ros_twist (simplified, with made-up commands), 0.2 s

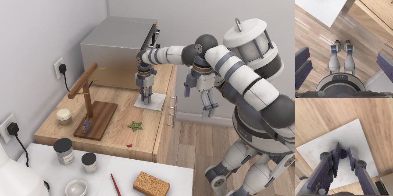R 376 -392 27, -2 3 -100, 43 -90 -4, 20. L 343 -23 236, 0 0 -100, 0 -100 0, 120. Camera 787 524 777, -34 -73 -59, -91 42 0

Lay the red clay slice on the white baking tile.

right_twist: {linear: {x: 0.006, y: 0.008, z: 0.020}, angular: {x: 0.00, y: 0.00, z: 0.00}}
right_gripper: {position: 0.026}
left_twist: {linear: {x: 0.001, y: 0.014, z: 0.000}, angular: {x: 0.00, y: 0.00, z: 0.00}}
left_gripper: {position: 0.120}
